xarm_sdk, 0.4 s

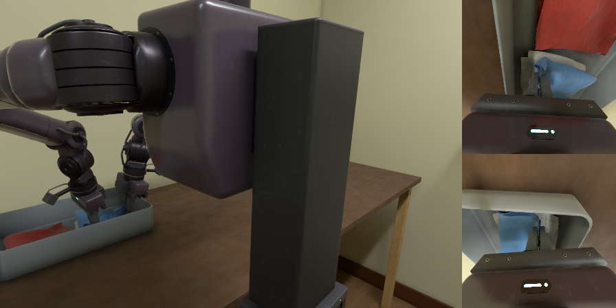R 508 -6 849, 11 21 -97, -99 -6 -12, 4. L 502 92 849, 13 -20 -97, 99 6 12, 4. Base. Camera -333 390 1271, 68 -69 -25, -71 -70 2
right.set_servo_cartesian([508.4, -5.7, 849.3, -172.9, 11.8, -85.2])
right.set_gripper_position(33)
left.set_servo_cartesian([501.6, 91.6, 849.3, 172.9, 11.9, 91.8])
left.set_gripper_position(32)
base.move(0.0, 0.0, 0.0)

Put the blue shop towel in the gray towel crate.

right.set_servo_cartesian([506.5, -5.1, 843.8, -173.0, 11.8, -85.2])
right.set_gripper_position(17)
left.set_servo_cartesian([499.5, 92.5, 844.4, 173.1, 11.9, 92.0])
left.set_gripper_position(0)
